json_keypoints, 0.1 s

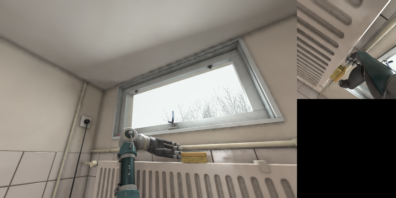R 272 -592 1757, -97 -18 -17, 20 -98 -10, 62, tips 15 8 124, 21 86 126, 4 86 125, -12 86 122, -28 89 109. Camera 91 -66 1746, 48 -76 44, -85 -53 0
{"arm": {"points": [388.7, -570.9, 1777.5, 264.3, -552.1, 1760.8, 280.6, -632.5, 1752.6], "thumb": [14.6, 8.3, 124.5], "index": [20.9, 85.7, 126.0], "middle": [3.6, 85.7, 125.5], "ring": [-12.5, 86.5, 122.1], "little": [-28.1, 89.2, 109.2]}}

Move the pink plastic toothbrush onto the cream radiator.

{"arm": {"points": [412.6, -555.5, 1785.2, 282.9, -531.6, 1771.8, 312.5, -639.6, 1763.6], "thumb": [14.6, -9.7, 124.5], "index": [20.9, 101.7, 126.0], "middle": [3.6, 103.7, 125.5], "ring": [-12.5, 100.5, 121.1], "little": [-27.1, 100.1, 104.2]}}
